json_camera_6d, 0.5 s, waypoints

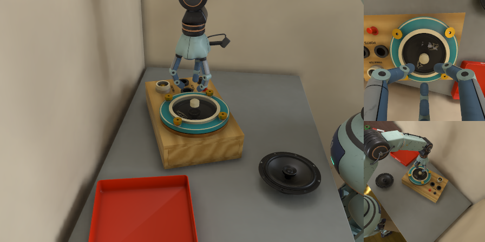R 30 -109 987, 0 82 58, -32 55 -77, 44, tips 0 -30 146, 26 15 146, -26 15 146. Base. Camera 688, 1 -82 -58
{"arm": {"position": [0.030, -0.109, 0.987], "rotation": [0.948, 0.185, -0.260, -0.319, 0.546, -0.775], "gripper": 0.044, "thumb": [0.000, -0.030, 0.146], "index": [0.026, 0.015, 0.146], "middle": [-0.026, 0.015, 0.146]}, "base": [0.000, 0.000, 0.000]}

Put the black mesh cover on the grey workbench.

{"arm": {"position": [0.039, -0.067, 1.020], "rotation": [0.922, 0.224, -0.315, -0.386, 0.531, -0.755], "gripper": 0.044, "thumb": [0.000, -0.030, 0.146], "index": [0.026, 0.015, 0.146], "middle": [-0.026, 0.015, 0.146]}, "base": [0.000, 0.000, 0.000]}
